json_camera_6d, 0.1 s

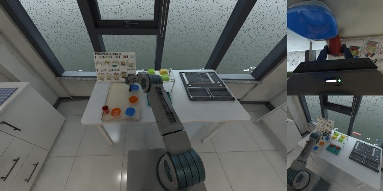R -120 -149 1107, -3 -11 99, -100 4 -3, 47. Base. Camera 790, 0 -66 -75
{"arm": {"position": [-0.120, -0.149, 1.107], "rotation": [0.032, 0.993, 0.113, -0.999, 0.035, -0.025], "gripper": 0.047}, "base": [0.000, 0.000, 0.000]}

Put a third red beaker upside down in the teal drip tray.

{"arm": {"position": [-0.125, -0.156, 1.095], "rotation": [0.187, 0.974, 0.126, -0.982, 0.186, 0.017], "gripper": 0.045}, "base": [0.000, 0.000, 0.000]}
